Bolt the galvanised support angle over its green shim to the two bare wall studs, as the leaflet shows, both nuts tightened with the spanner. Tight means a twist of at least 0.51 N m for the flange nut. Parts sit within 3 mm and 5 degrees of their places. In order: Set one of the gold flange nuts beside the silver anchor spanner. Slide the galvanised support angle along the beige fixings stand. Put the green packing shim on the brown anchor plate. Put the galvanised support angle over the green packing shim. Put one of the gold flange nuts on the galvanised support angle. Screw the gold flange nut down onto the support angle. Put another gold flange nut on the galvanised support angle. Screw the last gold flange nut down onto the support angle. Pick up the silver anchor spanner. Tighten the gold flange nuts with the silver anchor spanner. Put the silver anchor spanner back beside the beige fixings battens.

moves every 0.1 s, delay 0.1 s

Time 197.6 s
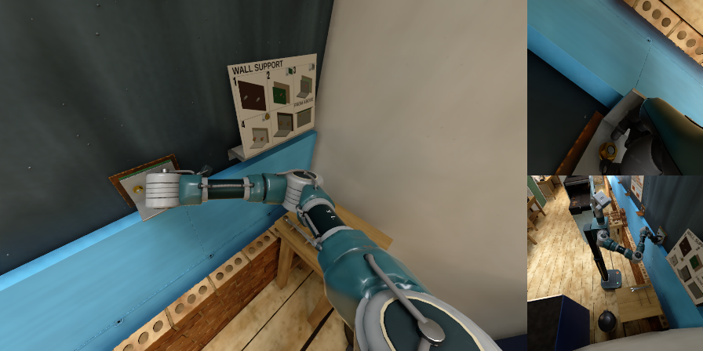C541 R426604356440508580519598505015t515525624i515568625m507543574r490540565l479539559e525588329 E468540

R499500497508500489500
R500501498
hold
R499500498499500500500
hold
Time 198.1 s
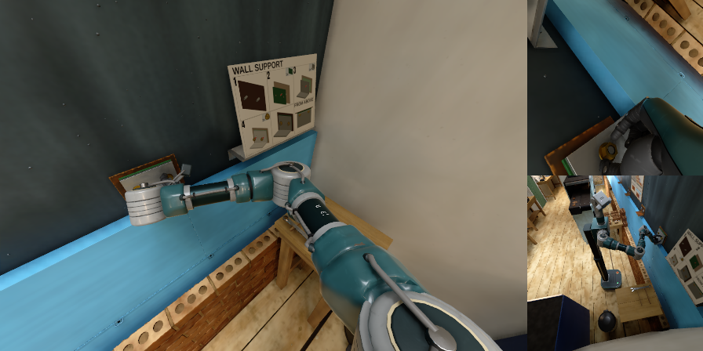C541 R426604356441508580542588523015t515525624i515568625m507543574r490540566l479539559e519583329 E468540

R499499498501500498500t500505500i500496500
R499499498503499495500
R499500498504499495500
R499500498t500504500i500496500
Rt500499500i500496500
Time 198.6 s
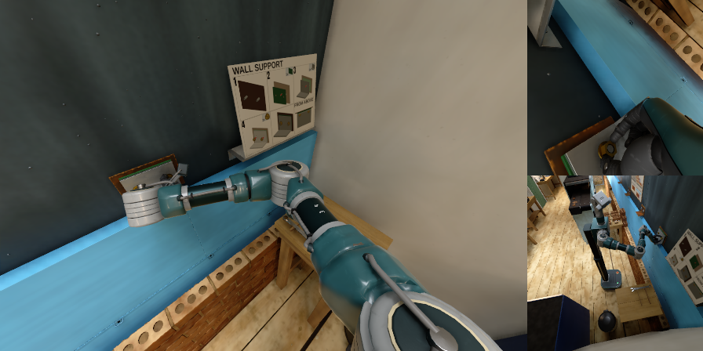C541 R426604355441508580547585526010t515529624i515565625m507543574r490540566l479539559e517582329 E468540

Ri500496500
R500500499499500500500i501496500
Rt500510498i501492498
R499499498493501510500t502520494i503484494m500500497r500500497l501501498
R499499498480503528500t503527490i504478490
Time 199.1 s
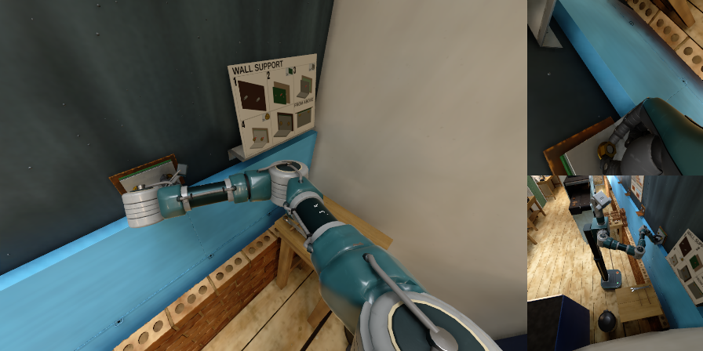C541 R426604356441509580547585525008t515529624i516560625m507543574r490540566l479539559e517582329 E468540

R499500498470504542500t503524491i504477490m500500497r500500497l501500497
R500500498466504547500t503525491i503477490m500500497r500500497l500500498
R500500498465504547500t505524491m500500497l500500498
R500500498465504547500t507525491m500500497r500500497l500500498
R500500498466504547500t510525491m500500497r500500497l500501498
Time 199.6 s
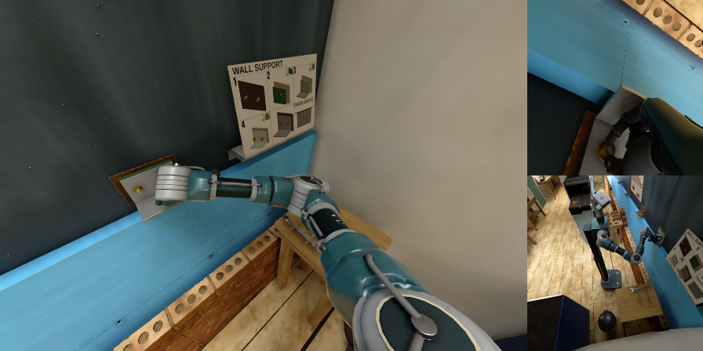C541 R425604355441509580484596477003t510533624i521558625m507544569r490540561l479540556e532595328 E468540

R500500498466505547500t512525491m500500497l500501498
R500500498466505547500e525546470
R500500498466504548500t514525490i498478489m500500497r500501498l500501498
R500501498466504548500
R500501498466505548500t515526490i499478490m500501498l500501498
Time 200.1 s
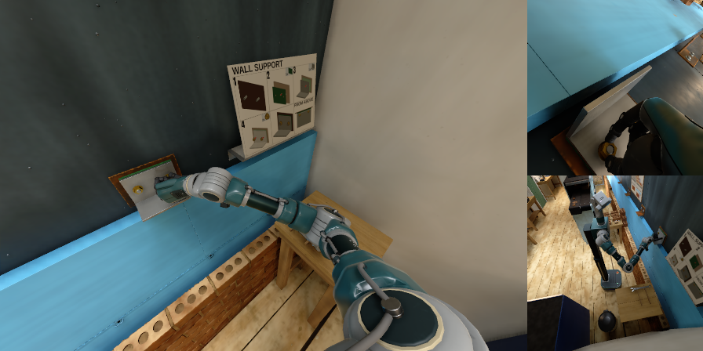C541 R425603355441509580424527441004t510532624i521558625m507544565r490540558l478541553e546615315 E468540

R500501499466505547500i501479490r500501499
R499502499466505547500t508527489i502480491
R499503498466506547500
R498504498465506547500t504527489r499502499e468530454
R498503497472504537500e473519466
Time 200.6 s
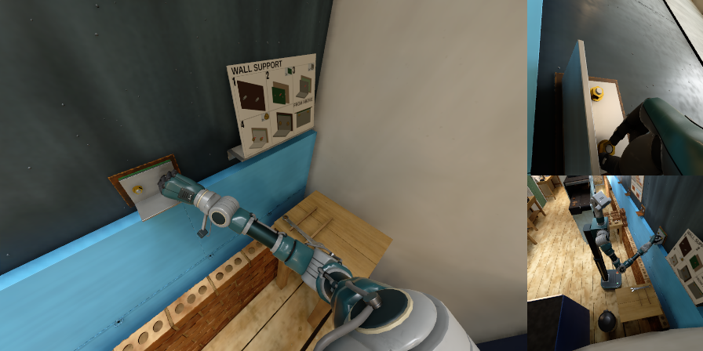C541 R425603356440508580439431461006t521531625i516559624m507545563r490542556l478542551e540636294 E468540

R498503497485503520500t501526490i504480492
hold
hold
hold
Rt500513496i501488496
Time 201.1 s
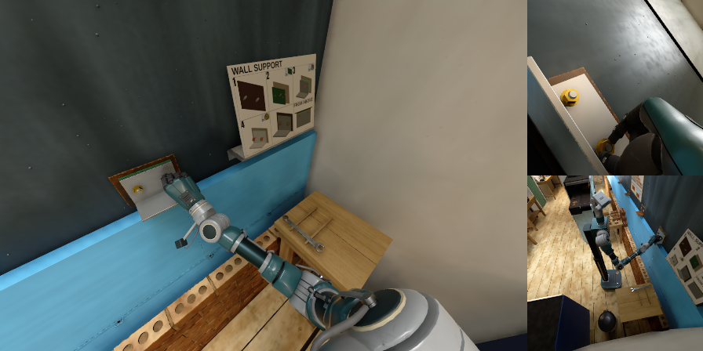C541 R426603356441508581466407484005t521532624i518560625m507545563r490543556l478542551e533641284 E468540

R496501496503499496500t500499500i499500500
R496501496514498480500i499501500
R496501497526496464500t501499500i500501500
R498500498532495455500t500498500i500501500
R500500499534495453500t500498500i500502500e525469543
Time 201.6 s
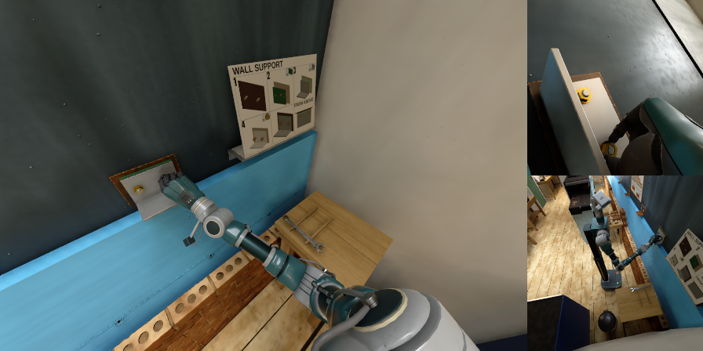C541 R425603356441508580445423468008t521530625i517562625m507545563r490543556l478542551e539638290 E468540

R499500497534495453500t497495500i499505500m500499504r500498504l500499503
R498500497534495453500t496496500i499506500m500498507r500499504
R499500498534496453500t495498500m500498507r500498507l501498506
R500499498533496453500i499501500m500500506r500500504l501499503
R500500498533495453500m500501505r500500504l500500503
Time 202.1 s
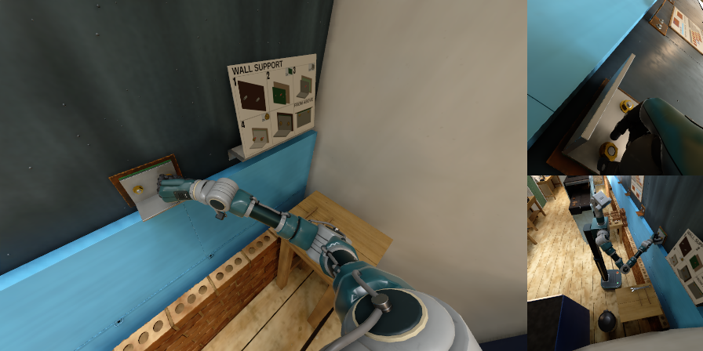C541 R425604355441507581420513441015t518525625i516569626m507543569r490541560l478540554e546620311 E468540

R500500498533495454500r500500502l500500502
R500500498533496454500r500500502
R500499498532496454500t499500500r500500502e465463519
R499499498532496453500l501500501
R499500498533496453500r500499501
